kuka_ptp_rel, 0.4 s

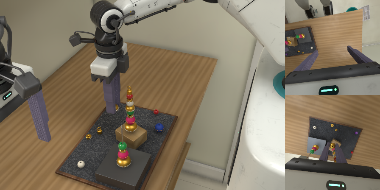R joints 111 37 -110 95 -74 82 49, 488 -182 151, 1 0 -100, 9 -100 0, 24. L joints 117 29 -100 82 -67 97 -127, 497 147 267, 0 0 -100, 0 100 0, 128. Torso joints 334. Base. Camera 147 403 692, 32 -73 -60, -92 -39 -1

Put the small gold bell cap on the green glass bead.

R: PTP_REL {A1 4.46, A2 -4.93, A3 4.74, A4 5.95, A5 5.02, A6 2.86, A7 9.93}
R: GRIP(21.1)
